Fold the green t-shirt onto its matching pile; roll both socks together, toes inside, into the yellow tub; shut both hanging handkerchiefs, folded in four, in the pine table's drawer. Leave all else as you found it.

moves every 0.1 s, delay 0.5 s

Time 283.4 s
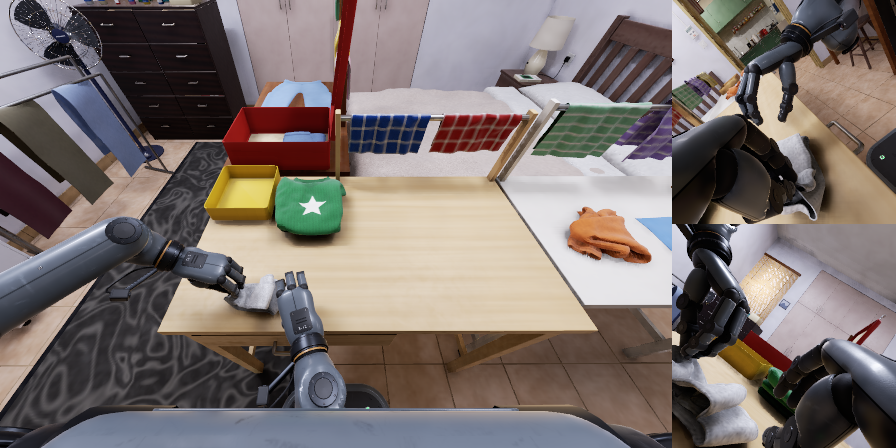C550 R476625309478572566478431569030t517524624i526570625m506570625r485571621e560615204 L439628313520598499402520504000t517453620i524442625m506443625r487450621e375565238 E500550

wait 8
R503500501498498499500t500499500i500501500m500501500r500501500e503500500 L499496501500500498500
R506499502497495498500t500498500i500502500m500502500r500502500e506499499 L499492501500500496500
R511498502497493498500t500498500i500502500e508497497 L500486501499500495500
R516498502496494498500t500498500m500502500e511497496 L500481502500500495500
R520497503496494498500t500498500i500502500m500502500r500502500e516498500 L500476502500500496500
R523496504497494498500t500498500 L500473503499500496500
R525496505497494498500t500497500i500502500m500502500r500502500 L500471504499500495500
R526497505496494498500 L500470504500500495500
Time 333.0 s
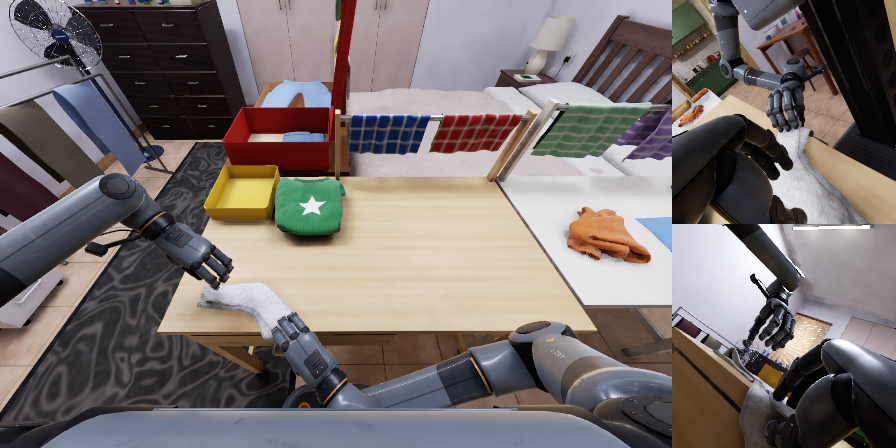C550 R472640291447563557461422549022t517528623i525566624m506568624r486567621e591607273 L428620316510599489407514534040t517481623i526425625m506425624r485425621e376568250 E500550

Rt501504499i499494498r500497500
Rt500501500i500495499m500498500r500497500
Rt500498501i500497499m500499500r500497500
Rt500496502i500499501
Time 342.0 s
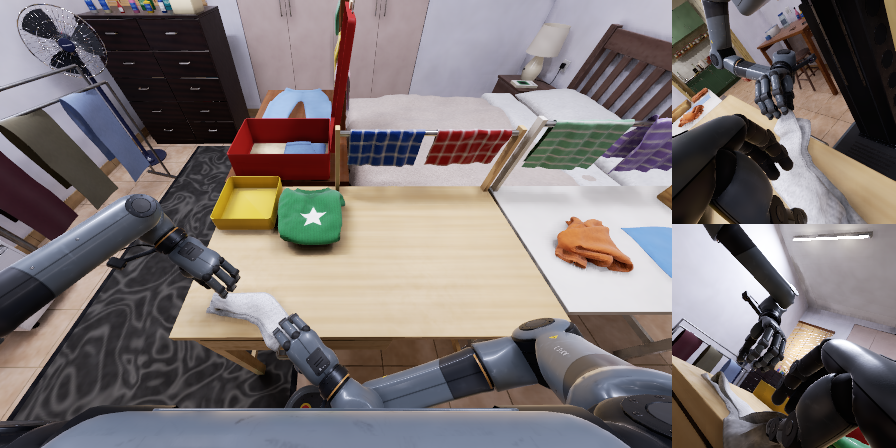C550 R472640291442559556461420545013t517532623i525561625m506561624r486561621e592605274 L428632316510599489407514534040t517481623i526425625m506425624r485425621e378573251 E500550

Rt500503500i500495500m500495500r501494500
Rt500503501i499494500m500495500
R498499499499501499500t500503500m500495500
R496499497498502498500t500505500i499493499m500495500
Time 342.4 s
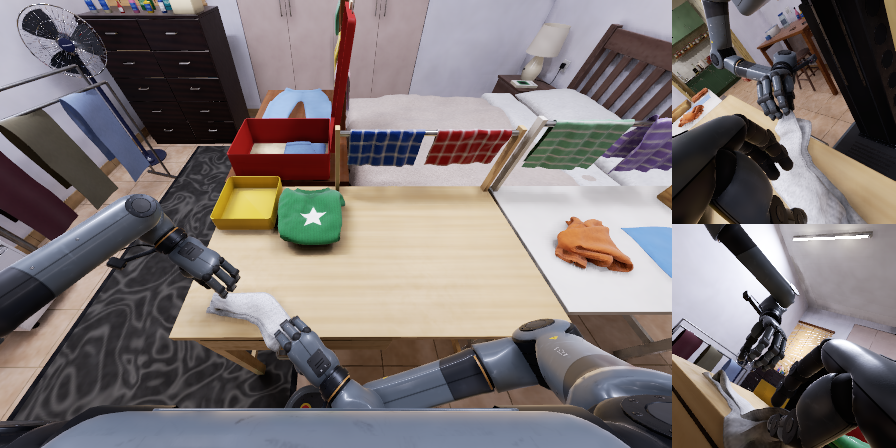C550 R473641291442559556461420545005t517536623i524558624m506558624r487555621e592606274 L428632316510599489407514534040t517481623i526425625m506425624r485425621e378573251 E500550

R495499496498502498500t500507499m500495499
R494498496498502498500t501511496i499492497m500497498
R494498496497502498500t503526490i499485494m500493496
R493498496497502498500t505537482i498478490m500489494
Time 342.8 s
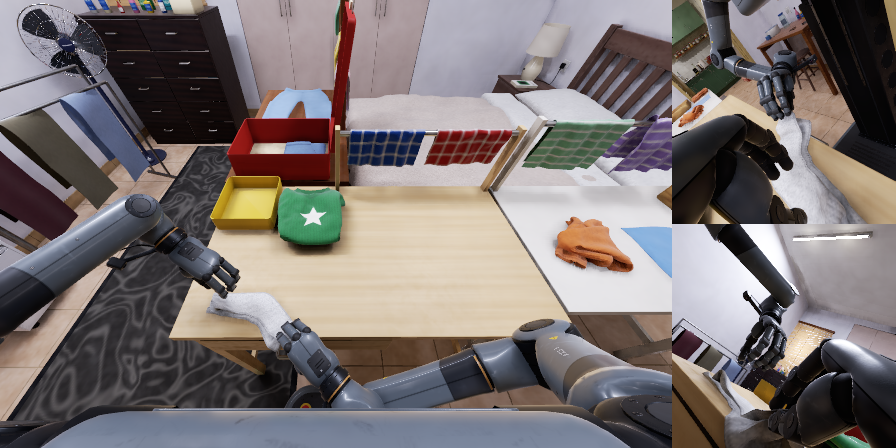C550 R473641291443560556461420545000t517538624i524554626m506553625r487548621e592606274 L428632316510599489407514534040t517481623i526425625m506425624r485425621e378573251 E500550

R494499496497502498500t506540480i498477489m500489494
R496499497498502498500
R497499498499501498500
hold
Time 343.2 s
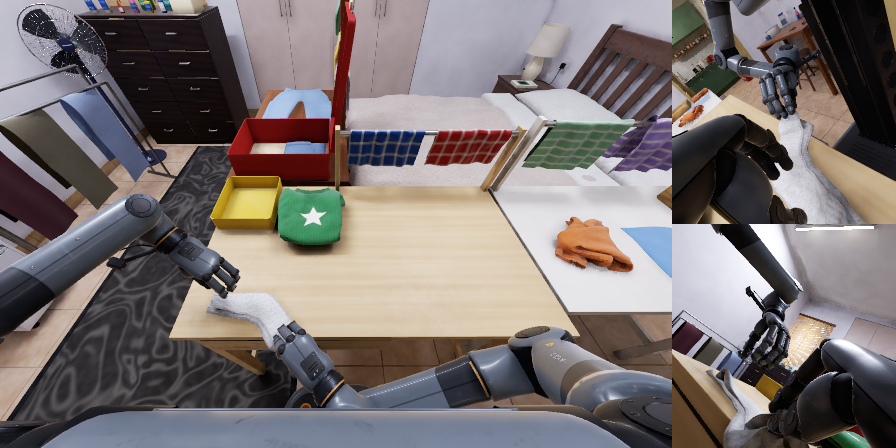C550 R470641289446563556460423549000t516537625i524551625m506550625r487548621e591608272 L428632316510599489407514534040t517481623i526425625m506425624r485425621e378573251 E500550

Rm500488494
hold
hold
hold
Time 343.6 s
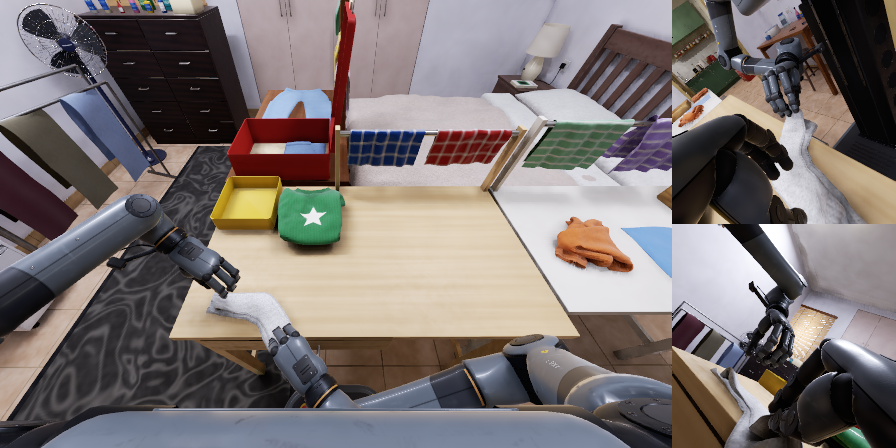C550 R468640288450567555459426553000t516538624i524550625m506550625r487548621e588610269 L428632316510599489407514534040t517481623i526425625m506425624r485425621e378573251 E500550

hold
hold
hold
hold
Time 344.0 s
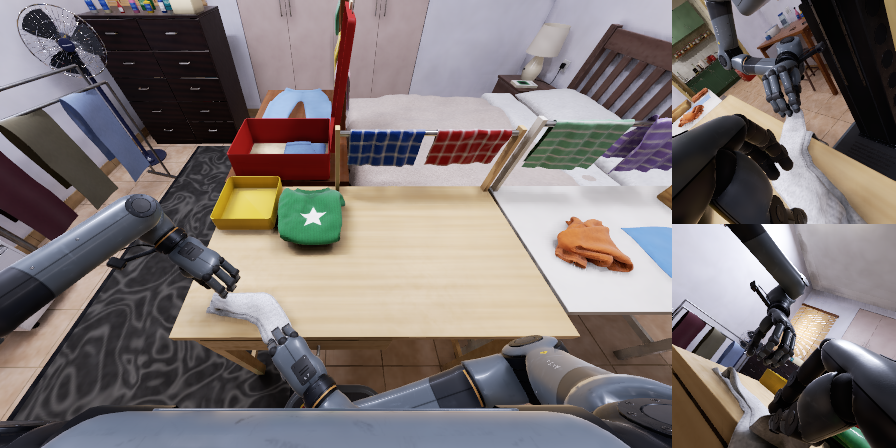C550 R468640288450567555458426553000t516538624i524550625m506550625r487548621e588611269 L428632316510599489407514534040t517481623i526425625m506425624r485425621e378573251 E500550

hold
hold
hold
hold
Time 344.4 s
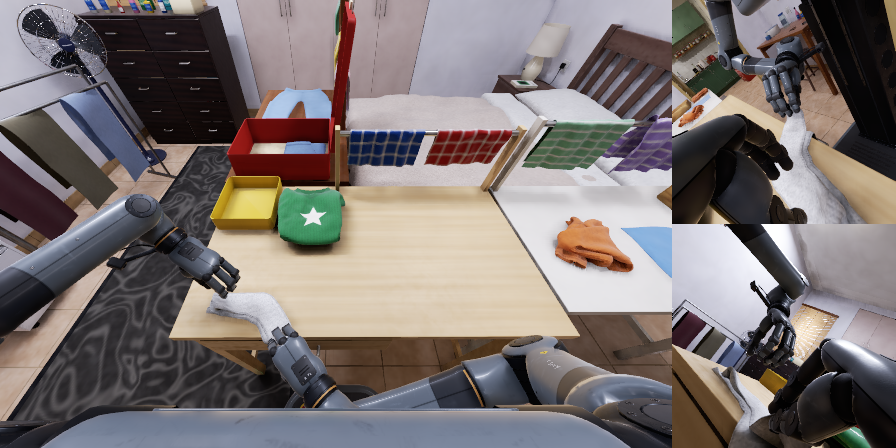C550 R468640288450567555458426553000t516538624i524550625m506550625r487548621e588611269 L428632316510599489407514534040t517481623i526425625m506425624r485425621e378573251 E500550

hold
hold
hold
hold
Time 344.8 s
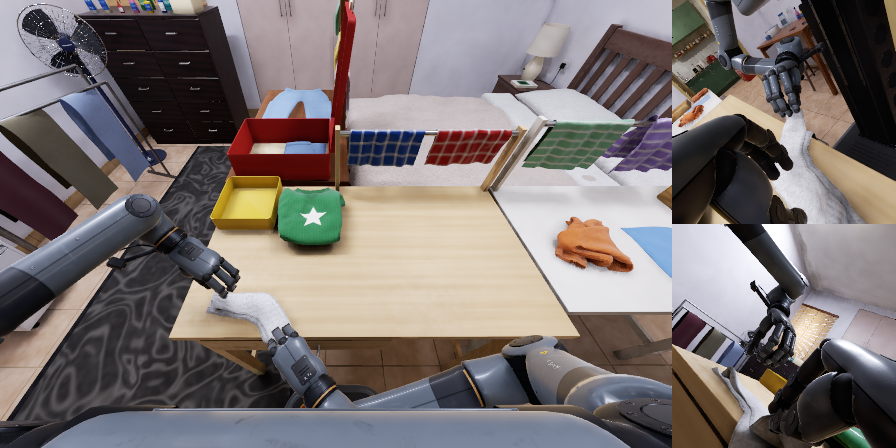C550 R468640288450567555458426553000t515538624i524550625m506550625r487548621e588611269 L428632316510599489407514534040t517481623i526425625m506425624r485425621e378573251 E500550

hold
hold
hold
hold
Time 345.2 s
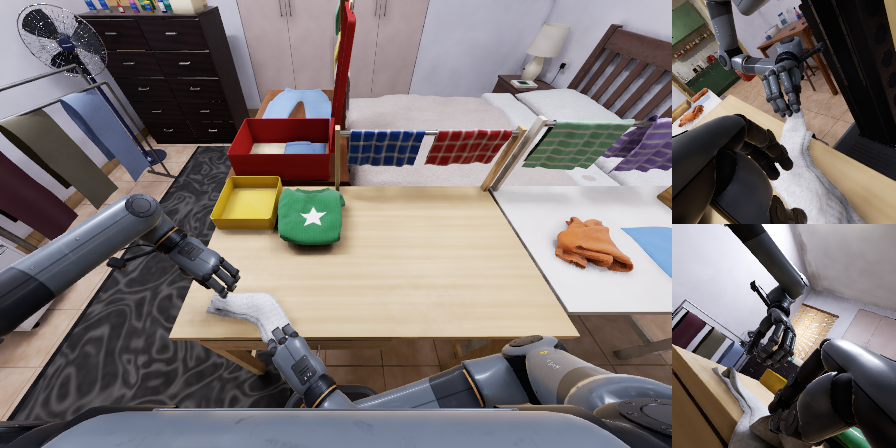C550 R468640288450567555458426553000t515538624i524550625m506550625r487548621e588611269 L428632316510599489407514534040t517481623i526425625m506425624r485425621e378573251 E500550

hold
hold
hold
hold
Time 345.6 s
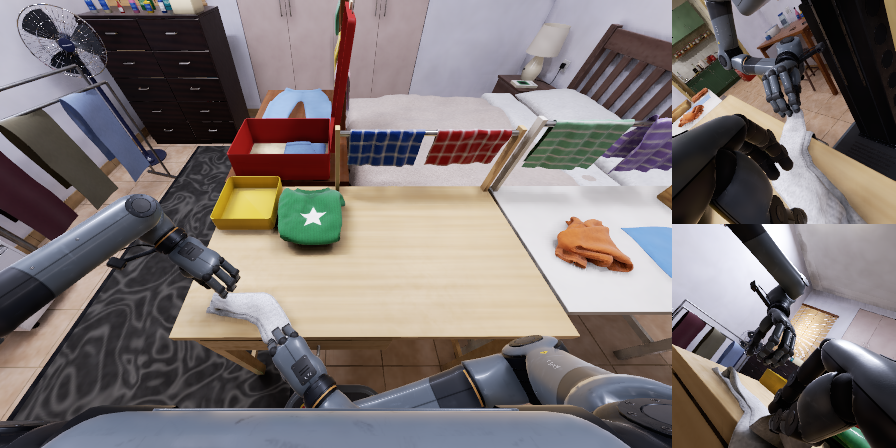C550 R468640288450567555458426553000t515538624i524550625m506550625r487548621e588611269 L428632316510599489407514534040t517481623i526425625m506425624r485425621e378573251 E500550

hold
hold
hold
hold
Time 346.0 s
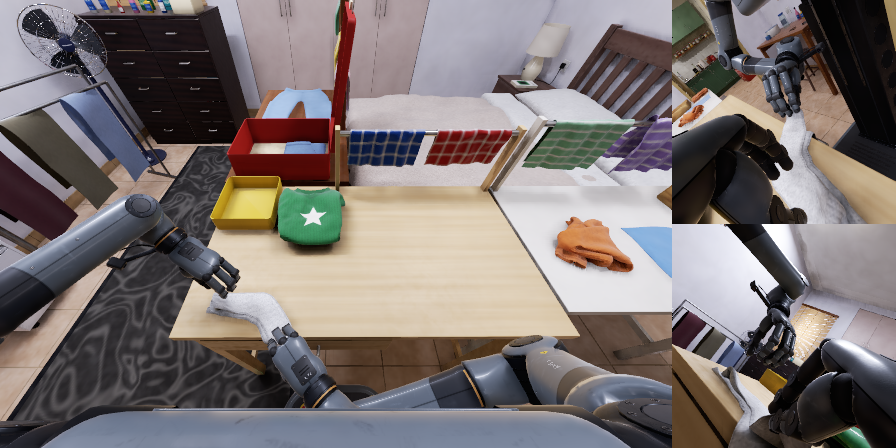C550 R468640288450567555458426553000t515538624i524550625m506550625r487548621e588611269 L428632316510599489407514534040t517481623i526425625m506425624r485425621e378573251 E500550

hold
hold
hold
hold
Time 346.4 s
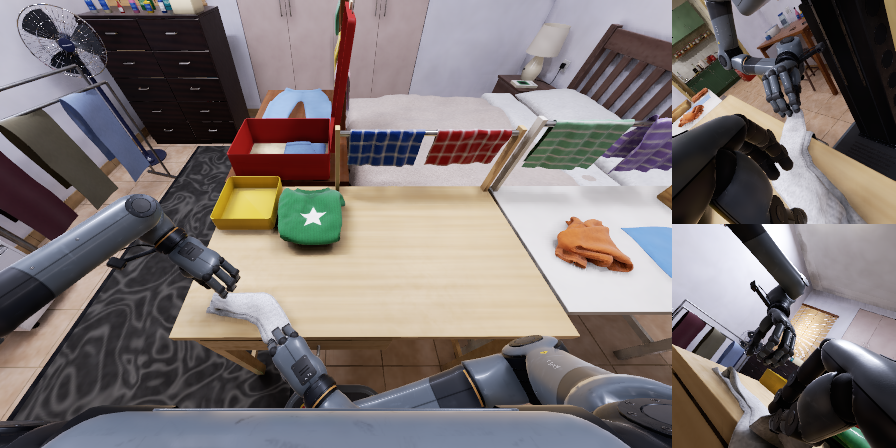C550 R468640288450567555458426553000t515538624i524550625m506551625r487548621e588611269 L428632316510599489407514534040t517481623i526425625m506425624r485425621e378573251 E500550

hold
hold
hold
hold
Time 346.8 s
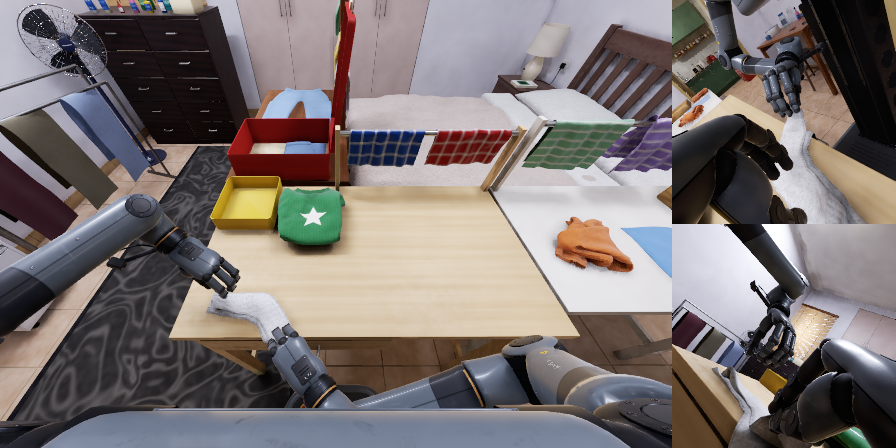C550 R468640288450567555458426553000t515538624i524550625m506551625r487548621e588611269 L428632316510599489407514534040t517481623i526425625m506425624r485425621e378573251 E500550

hold
hold
hold
hold
hold
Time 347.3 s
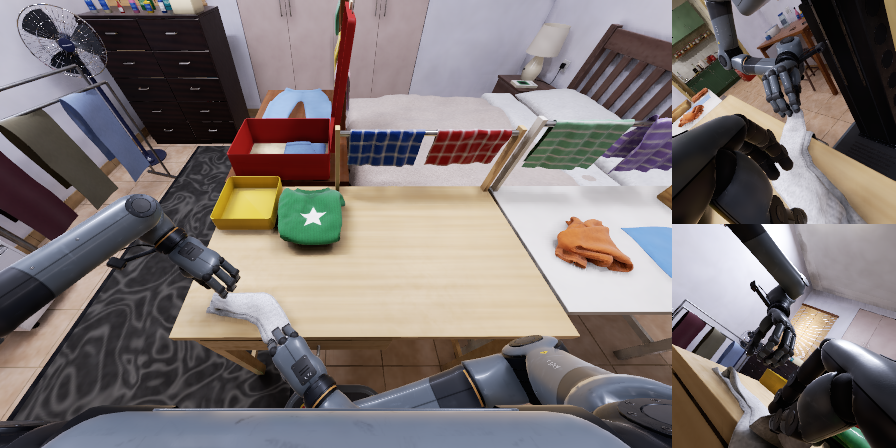C550 R468640288450567555458426553000t515538624i524550625m506551625r487548621e588611269 L428632316510599489407514534040t517481623i526425625m506425624r485425621e378573251 E500550

hold
hold
hold
hold
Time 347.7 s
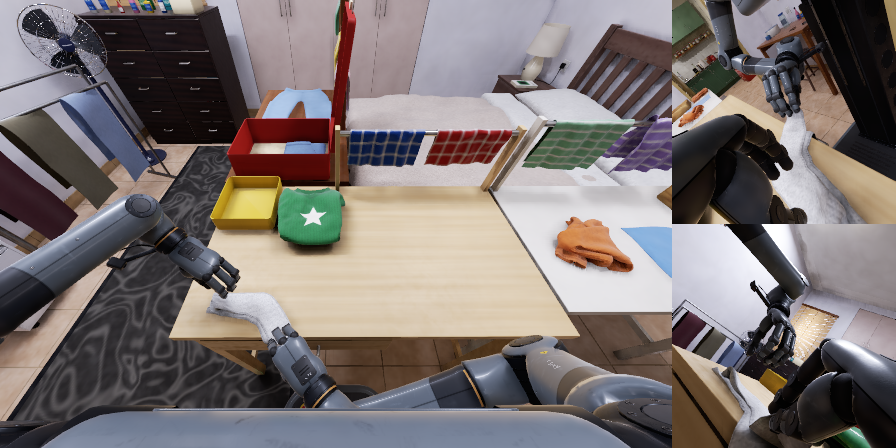C550 R468640288450567555458426553000t515538624i524550625m506551625r487548621e588611269 L428632316510599489407514534040t517481623i526425625m506425624r485425621e378573251 E500550

hold
hold
hold
hold
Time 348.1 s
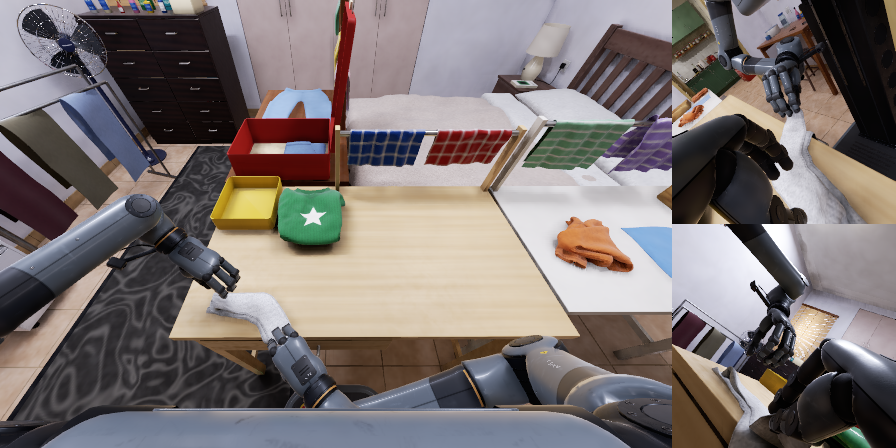C550 R468640288450567555458426553000t515538624i524550625m506551625r487548621e588611269 L428632316510599489407514534040t517481623i526425625m506425624r485425621e378573251 E500550

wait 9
L505504499501495502500t500502500i500498500m500498500r500498500
L510508497502490505500t500503500i500497500m500497500r500497500
L514513496502489507500t500507500i501493500m500494500r499494500
L516517496502489507500t500503500i500497500m500498500r500498500
L515519496503489506500t500507500i501494500m500494500r499494500
L512518497503489505500t500506500i500495500m500494500r499494500
L507517498502493503500m500495500
L502517499r500498500
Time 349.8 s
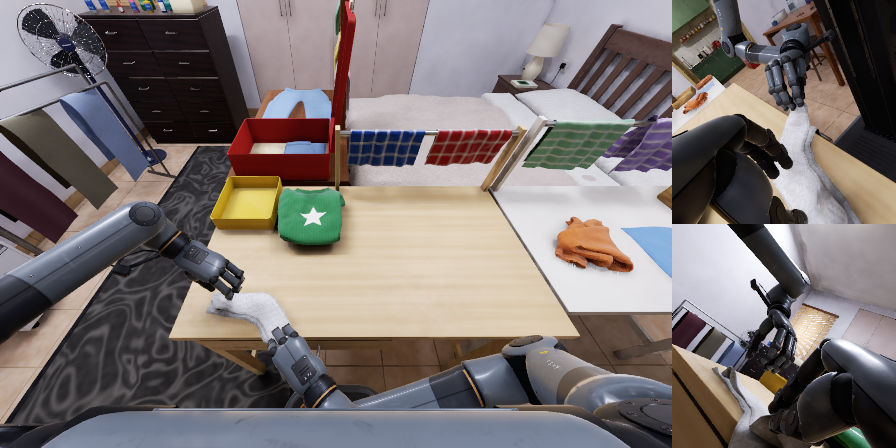C550 R468640288450567555458426553000t515538624i524550625m506551625r487548621e588611269 L430634316507599491404510527043t517483623i526424625m506423625r485423621e377573248 E500550

L500515500
L500511501
L500506500
hold
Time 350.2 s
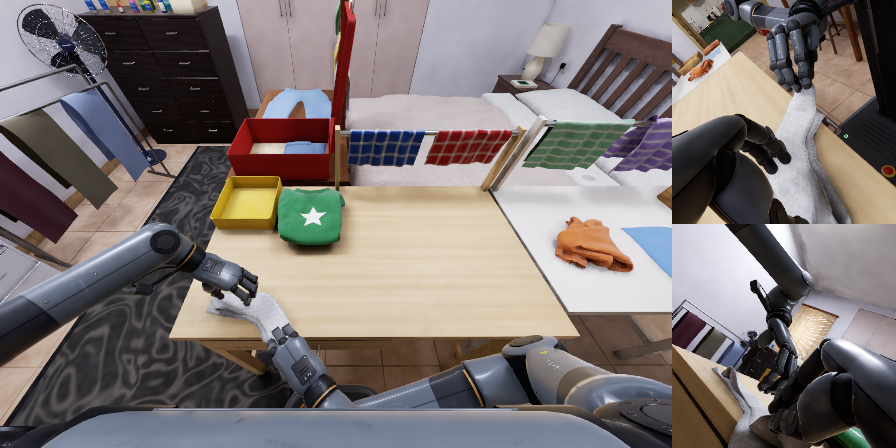C550 R468640288450567555458426553000t515538624i524550625m506551625r487548621e588611269 L437643314498600494400499509059t517491623i527416625m506415625r484415621e377574245 E500550

R500501501 L498501500
R499502503 L497501502
R498503503499500500500 L496501504
R497504503 L495501505
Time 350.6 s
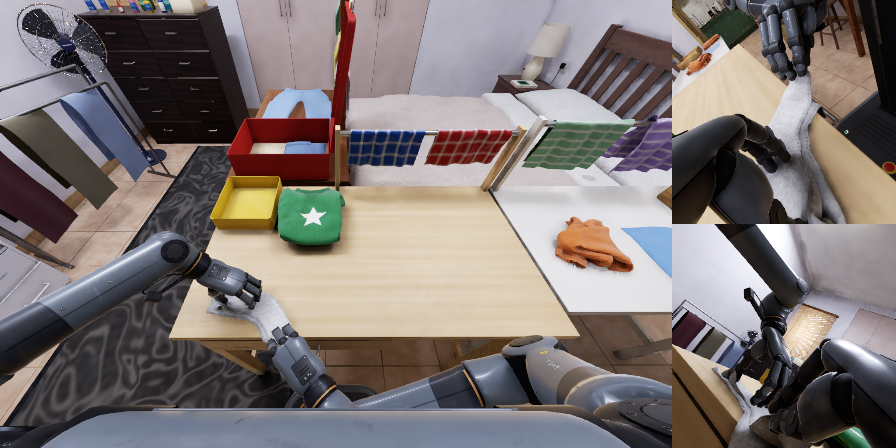C550 R468640288450567555458426553000t515538624i524550625m506551625r487548621e588611269 L437648314498600495400499509061t517492623i527415625m506415624r484414621e379577245 E500550

R497504503499500499500 L494501506
R497504504 L494501507
R497504504e497499505 L493501507t501500500
R497505504499499500500 L493501507
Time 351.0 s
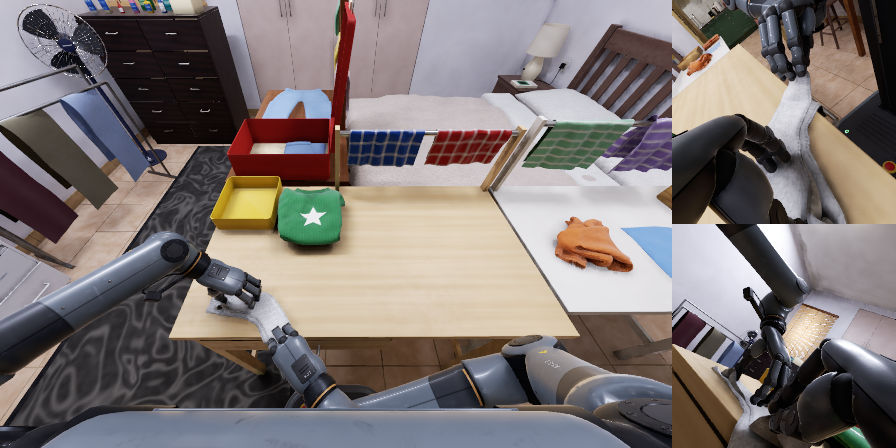C550 R468641289450567554458426553000t515538624i524550625m506551625r487548621e588611269 L436648315498600495400499509061t517492623i527415625m506414624r484414621e378577245 E500550

R497505503 L494501506
R497504503 L495501505
R498503503500500499500 L496501504
R498502502 L497501503t499500501m500501501
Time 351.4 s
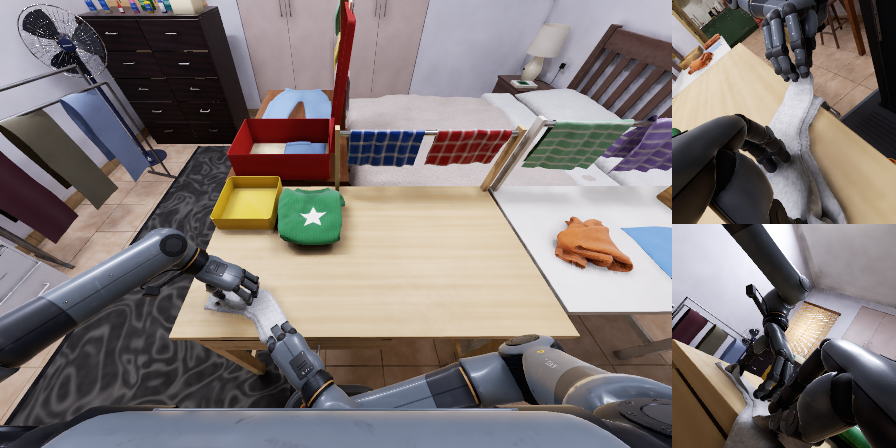C550 R467643290451568554458427554000t515538624i524550625m506551625r487548621e587611270 L434648318498600495400499509061t517492623i527415625m506414624r484414621e379577247 E500550

R499501501 L497501502
R500501500499500500500 L498501501
hold
Lt500499500i500502500m500501500r500504500
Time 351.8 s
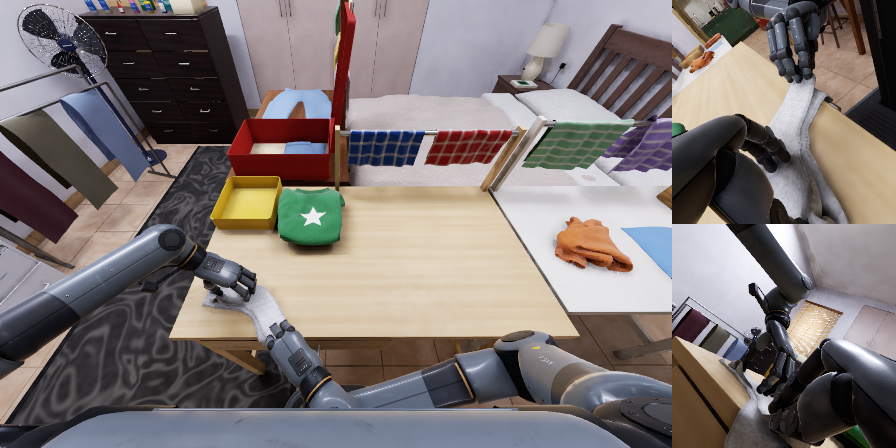C550 R465645291450569553457428554000t515538624i524550625m506551625r487548621e585611271 L432648320498600495400499509061t518492623i527415625m506414624r484414621e379578248 E500550

Lt500492499i500506500m500503499r501506500
R499500501 Lt501485499i499510500m500505499
R498500501 L498501501t501484498i499510499m500506499r500505500
R496500500500501499500 L497501502t500490499i499508499m500507500r501507500
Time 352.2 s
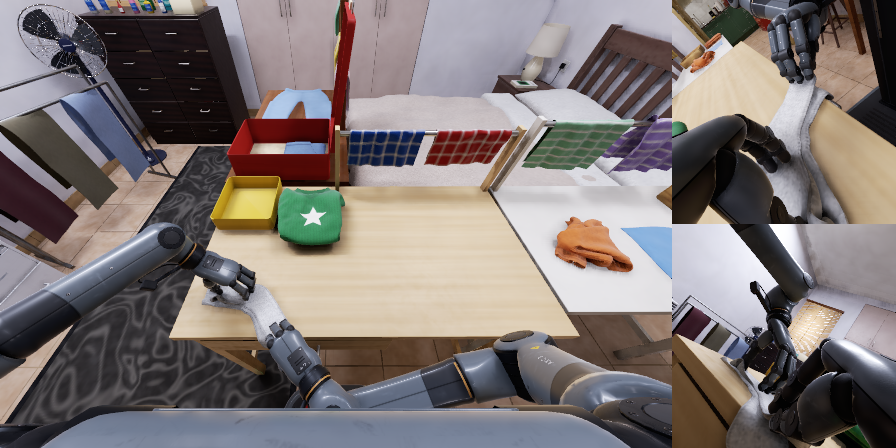C550 R465645292451570552457428555000t515538624i524550625m506551625r487548621e585611271 L431648321499600495400499509061t517492624i527415625m506414625r484414621e379578249 E500550

R495499500 L496501503t500497499i500505499m500507500r501509500
R494499501499501500500 L495500503t500501500i500503500m500506500r501508500
R493500501499501500500 L495500504m500505500r501506500
R492500501499501499500 L494501505t499503501
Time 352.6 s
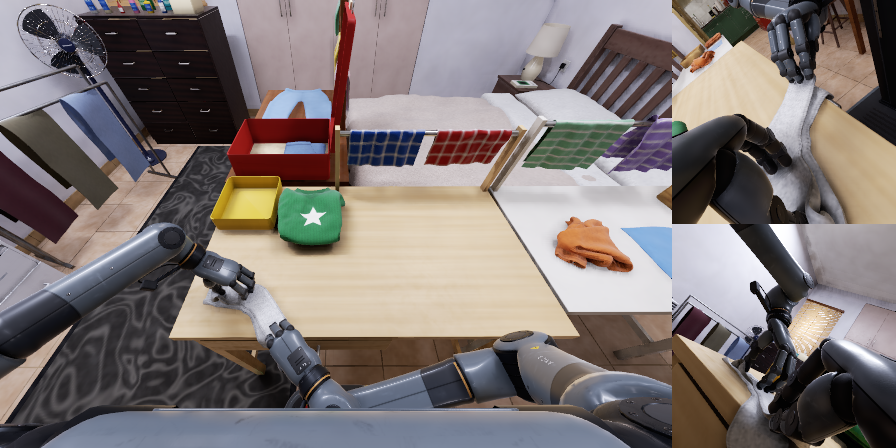C550 R465646292451570552457428555000t515538624i524550625m506551625r487548621e585611271 L431648321498600495400499509045t517482624i526422625m506418624r484420621e379578248 E500550

R492500501 L494501505r500502500
R493500500500501499500 L495500504r500502500
R493500500 L495500504i500501501m500501501
R493500500499501500500 L495501504t500501500
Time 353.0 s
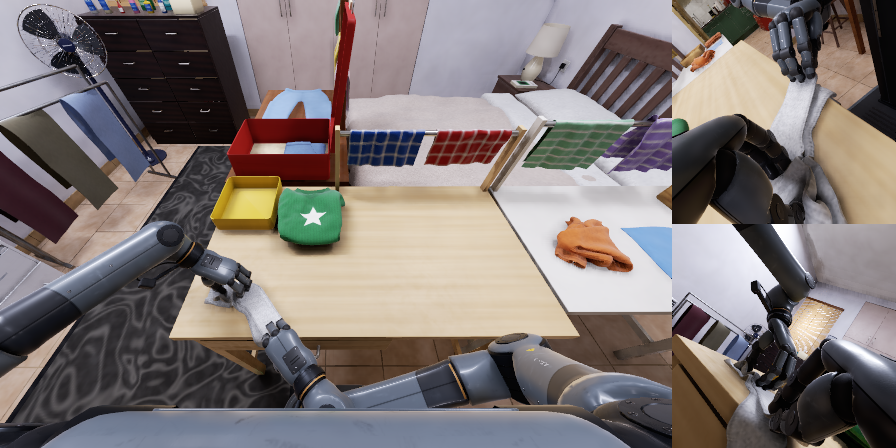C550 R463645292452570552457429556000t515538624i524550625m506551626r487548621e583612270 L430648322498600495400499509033t518476623i526428624m506425624r485430621e379578249 E500550

R495500501499502500500 L496501503m500502500r500501500
R496500501 L497501503i500501500r500502500
L498501502m500502500
hold
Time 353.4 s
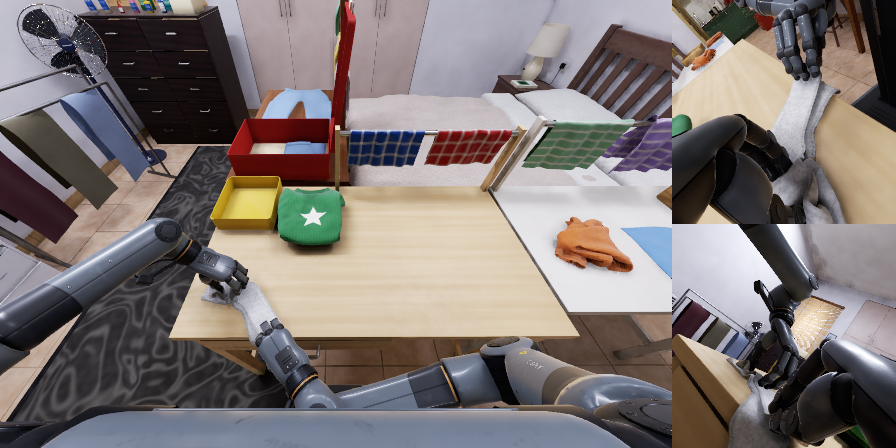C550 R459645292454571553457430557000t515538624i524550625m506551626r487548621e580614269 L427648324498600495400499509034t517479623i526429624m506427624r486433621e380579250 E500550

hold
hold
hold
Lt500499500
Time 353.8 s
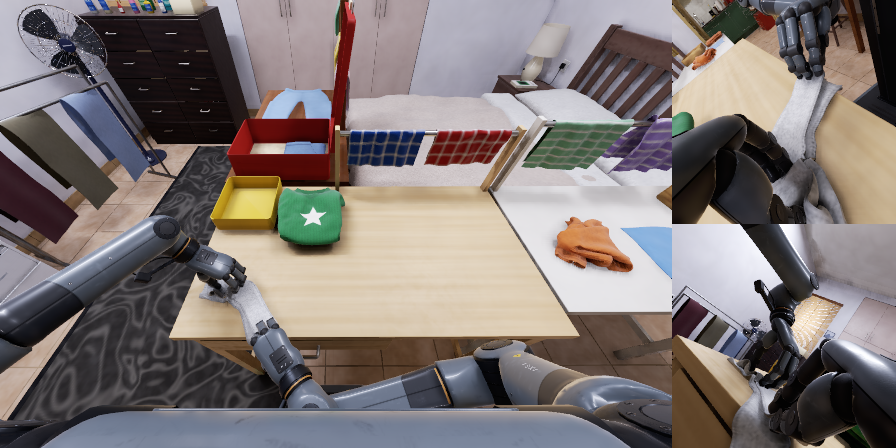C550 R457646293455572553458431558000t515538624i524550625m506551626r487548621e577615269 L426648325498600495400499509034t517479623i526429625m506428624r486435621e380579251 E500550

hold
Li500501500
hold
hold
Lm500502500
hold
Lr500501500
Li500501500
hold
hold
hold
Lt500499500
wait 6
Li500501500
hold
hold
Lr500501500
hold
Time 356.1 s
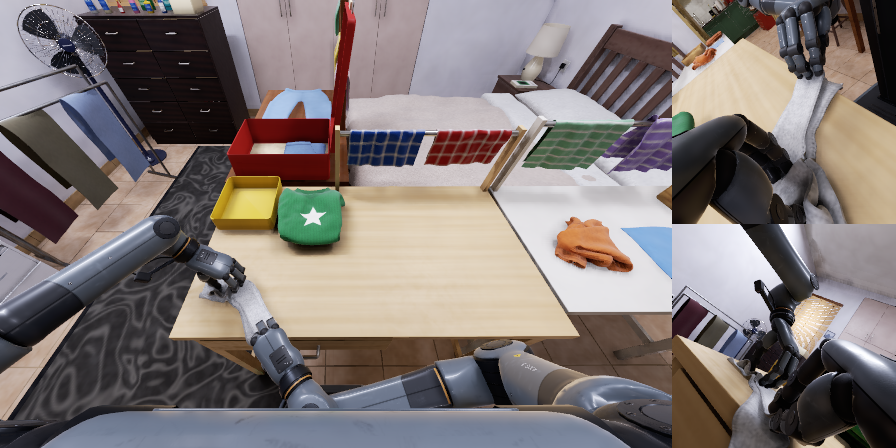C550 R457646293455572553458431558000t515538624i524550625m506551626r487548621e577615268 L426648325498600495400499509032t517478624i526431625m506429624r486436621e380579251 E500550

hold
hold
hold
hold
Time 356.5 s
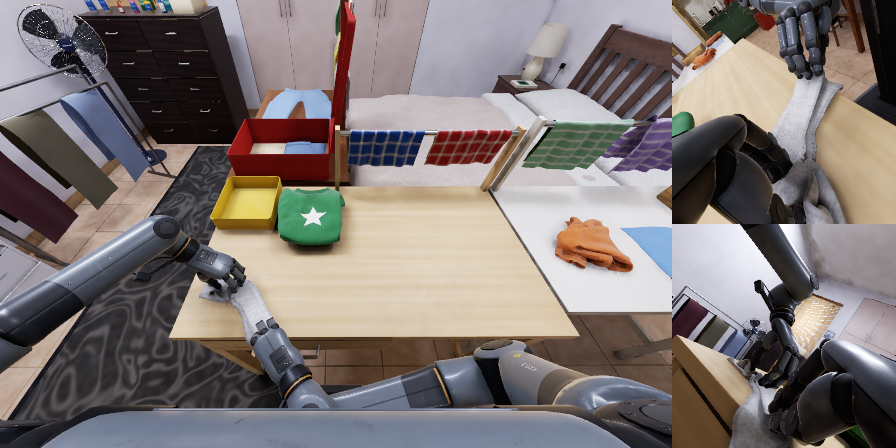C550 R457646293455572553458431558000t515539624i524550625m506551626r487548621e577615268 L426648325498600495400499509031t517478624i526431625m506430624r486436621e380579251 E500550

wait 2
R499496500499500499500 L498501500
R498492500498501499500 L497501500i500499500r500498500
R497487501498501499500e497500502 L496500500t500504500i501494500m500495500r499490500
R496485502499501499500 L496500500t500501500i500496500m500498500r499491500
R495487501499501499500 L496501501500500499500t500506500i501492500m500493500r499489500
R495490500499501499500 L496501501t500502500i500497500m500497500r500495500
R495495499 L496500500t500508500i501492499m500492500r499492500
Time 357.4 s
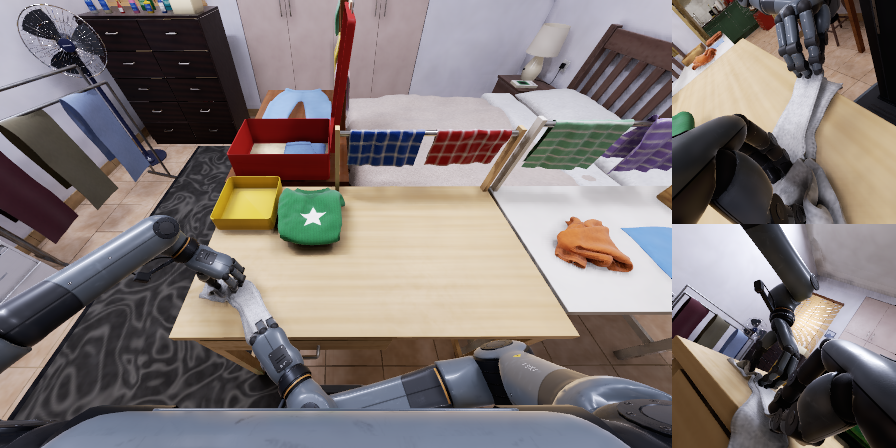C550 R457644293455573552458431559000t515539624i524550625m506551626r487548621e577615268 L425648325498600495400499509031t517478623i526431625m506430624r486437621e380579251 E500550

R495499498500502500500 L496500500t500504500i500496499m500497500r500498500
R495500497500503500500 L496500500t500509500i501493500m500492500r499494500
R495501496500502500500 L496500500t500503500i500499500m500496500r500498500
R496502496500502500500 L496500500t500507500i501495500m500491499r499492500
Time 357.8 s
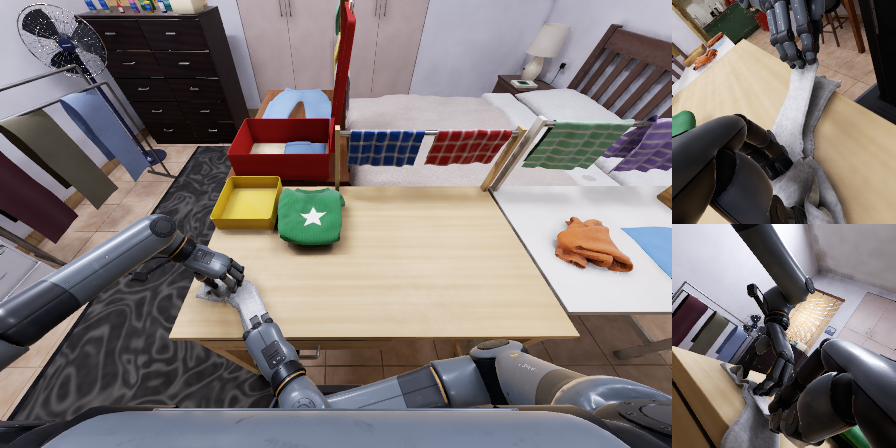C550 R455639293457574551458433561000t515539624i524550625m506551626r487548621e575616269 L424648325499600495400500509041t517481623i526424625m506424624r485425621e380578251 E500550

R497503496500502500500 L497500501500500499500t500502500i500498500m500495500r500496500
R499505496501502500500 L497500501t500508500i501493500m500490499r499492500
R501508496501501501500 L498500500t500505500i500498500m500496500r500498500
R502512496501501501500 L498500500t500510500i501494500m500495500r499494500
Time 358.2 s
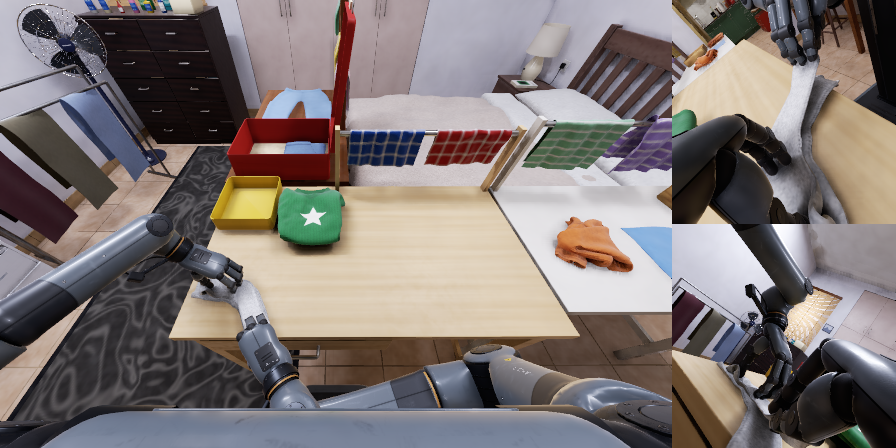C550 R453638292459575552459433563000t515539624i524550625m506551626r487548621e572617267 L422648325499600495400500509055t517488624i527417624m506416624r484419621e380578251 E500550

R503513497501501501500 L498500500t500507500i500497501m500501501r500497500
R503511498501501501500 L498500500t500509499i501495500m500499500r500495500
R502508498 L498500500
R501505499501500500500 Lt500505499
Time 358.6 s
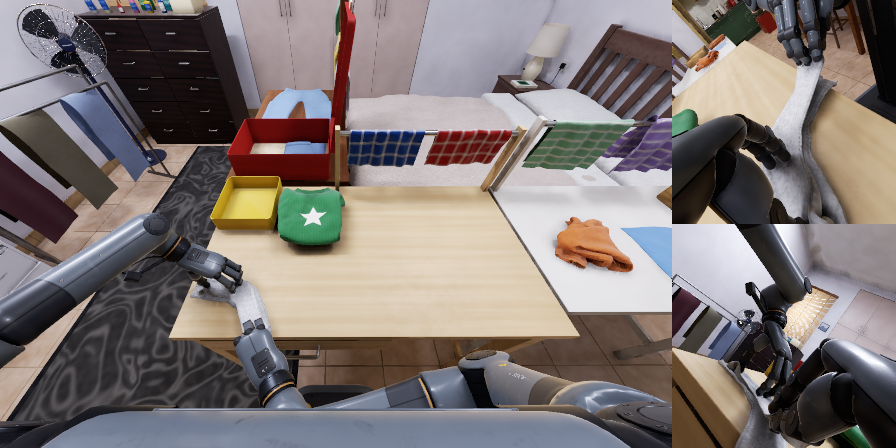C550 R453640291460574554461433563000t515539624i524550625m506551626r487548621e570618265 L421648326500600495400501509067t517493624i527413624m506407624r484412621e380578251 E500550

Li500499500m500500501
Lt500501500
Lm500501500
Lt500499500
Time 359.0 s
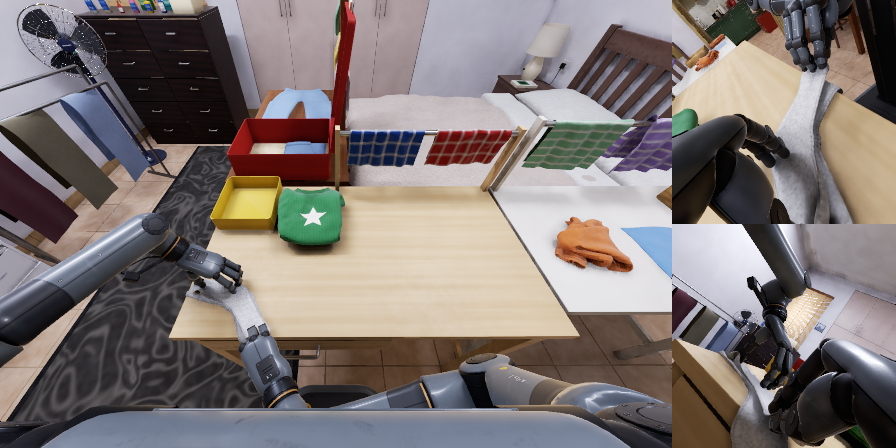C550 R454645290460573556463431563000t515539624i524550625m506551626r487548621e570619263 L420648325500600495400501509079t517502623i528408625m506406624r483407621e380578250 E500550

Lt499498500
hold
Lt499498500
Lt500498501
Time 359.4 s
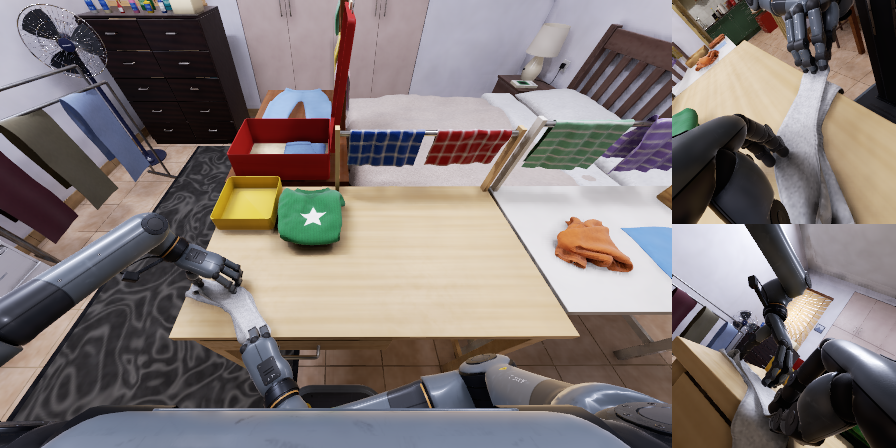C550 R454646289460572556463431562000t515539624i524550625m506551626r487548621e570619263 L420648325500600495400501509081t517504623i528406625m506406624r483406621e379578250 E500550

hold
L500500501t500498501
R500500501 L500500502
R500500503 L500500503
R500500504 L500500505
R500500505 L500500506
R499500505 L501500506t500500499
R499500505e499498505 L501501505t500501499
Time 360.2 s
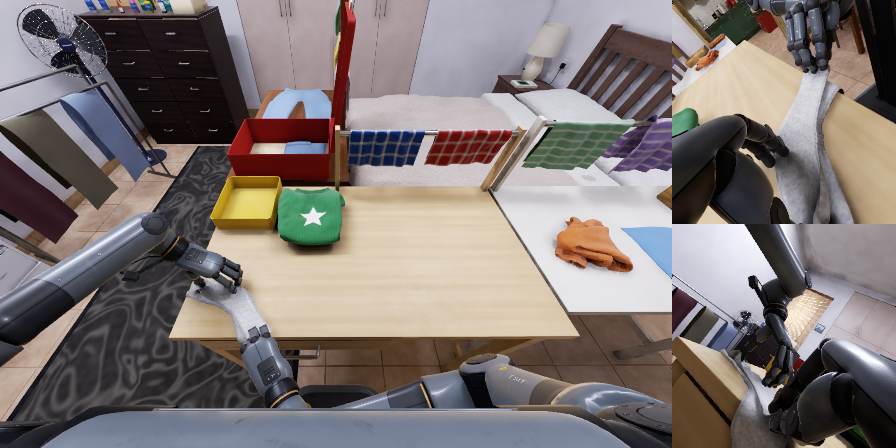C550 R454646289460572556463431562000t515539624i524550625m506551626r487548621e570619263 L420648326500600495400501509078t516501624i528406625m506406624r483406621e380578250 E500550

R500500504e499498505 L500500505
R500500503499500499500t506537481i498479489m500488493 L500499504t500499500i500501500m500501500r500502500
R499500503494500496500t505528488i499486493m500493495r500502500 L500497502t500495500i500503500m500502500r501507500
R498499502489499493500t503513496i500496498m500498498r500504500 L500494500t500490501i500506501m500504501
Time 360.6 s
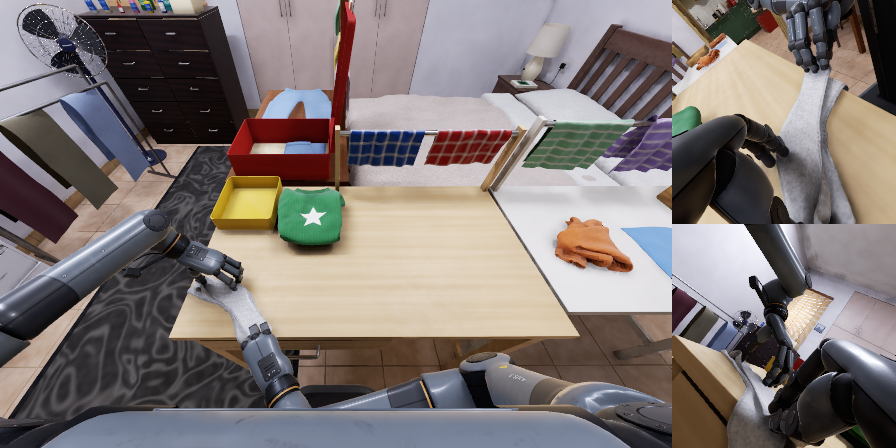C550 R454646291460572556463431562000t515539624i524550625m506551626r487548621e570618264 L420648328500600495400501509077t517499624i528406625m506406624r483406621e380579252 E500550

R498499501487498492500t502498499i501506500m500505499r499510501 L500489500t500484500i499509500m500506500r500505500
R499499502487498491500t502500499i500503499m500502499r500505500 L500487499t500501500i500499500m500501500r500499500
R499499502487499491500t502495499i501506499m500506499r499506499e494501502 L500487499i500498500r500497500
R498499502487499491500t501496500m500503500r500502499 L500487499499501500500t500506500i500499500m500501500r500499500
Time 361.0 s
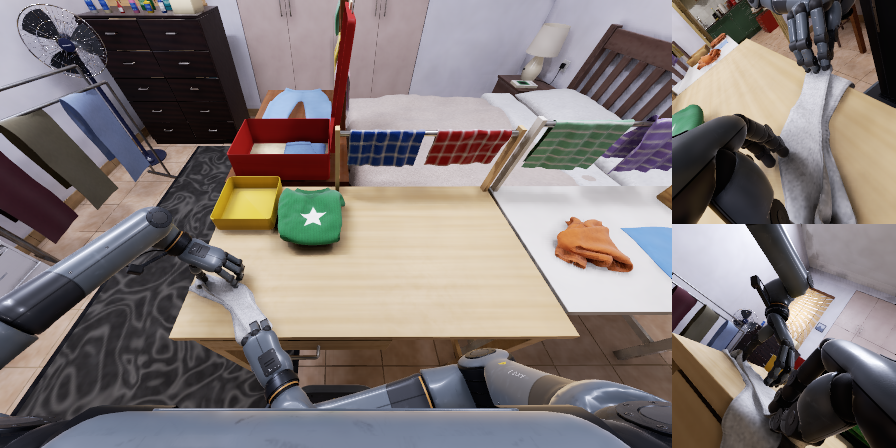C550 R454646293461574555462433563000t515539624i524551625m506551626r487548621e570618265 L420648330500600495400501509076t517499623i528407625m506407624r483407621e381580254 E500550

R498499502487498491500t500495500i500504500m500504500r500504500 L499489499499503499500r500501500
R498500503487498491500i500503500m500503500r500503500 L498490499500506497500t500498500m500503500r500503500
R498500503487499491500r500503500 L497491498501507497500t500500499i500499500m500501500r500503500
R498499502487499492500t500498500m500502500r500503500e487498507 L497491498501507497500t500492500i500504500m500502500r500505500
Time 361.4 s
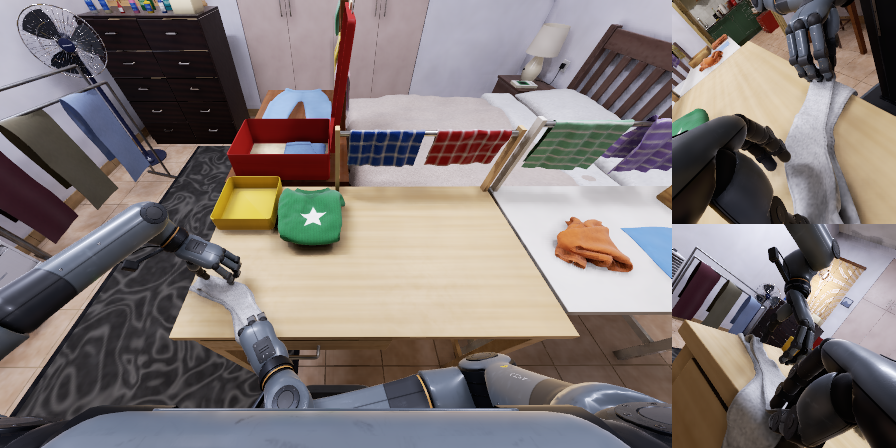C550 R453646293470587538453451574000t517539623i524555624m506555624r487555621e569619264 L420643330500600495400501509063t517491624i527412625m506411625r484412621e380578254 E500550

R498500502487498492500r500502500 L496492496500507497500t500499500i500502500m500503500r500502500
R498500502488498492500t500496500i500504500m500504500r500504500 L495492497500507497500t500495500i500504500m500505500r500505500
R500500501490499493500 L496492497500507497500t500497500i500504500m500505500
R501500499493499494500t500496500i500504500m500504500r500504500 L496493497500507497500t500496500m500505500r500505500
